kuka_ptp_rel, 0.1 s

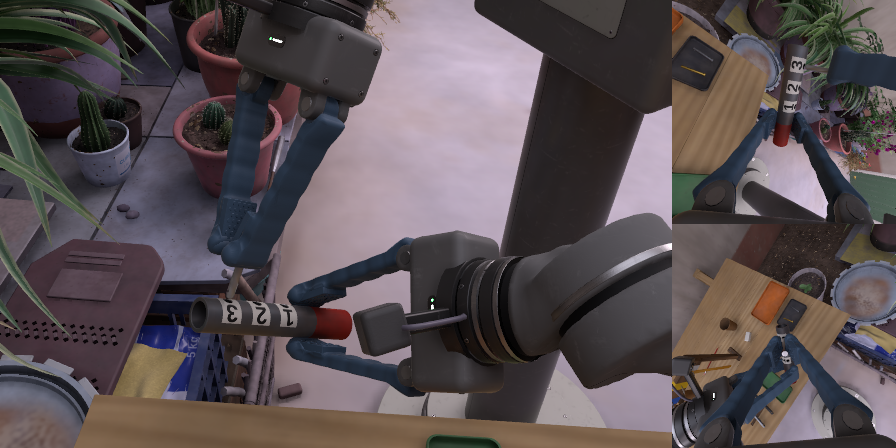R joints 100 -5 -85 76 -139 91 53, 604 209 304, 54 25 -81, 14 -97 -21, 4. L joints 75 73 -79 110 -77 48 -6, 560 230 215, 40 -71 -58, -41 -70 58, 24. Camera 715 544 637, -36 -65 -67, -87 49 0

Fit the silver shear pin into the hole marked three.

R: PTP_REL {A1 -0.15, A2 -0.10, A3 -0.07, A4 -0.17, A5 -0.07, A6 -0.15, A7 0.02}
R: GRIP(0.0)
L: GRIP(0.0)
